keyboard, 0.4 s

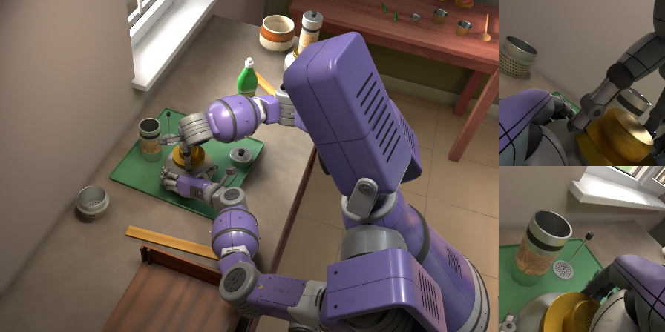R -93 1060 979, -1 100 -1, -16 1 99, 83, tips 15 -1 125, 20 96 126, 4 98 125, -12 94 122. L -89 1107 966, -15 37 92, 99 0 16, 96, tips 15 29 113, 21 -116 118, 4 -118 118, -13 -115 117. Base. Camera 1166, 6 75 66, 100 -8 0

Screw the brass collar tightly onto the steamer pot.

R> w3 e34 x15 L> thumb 1 -1 2 index 0 2 2 middle 0 3 2 ring 0 1 0
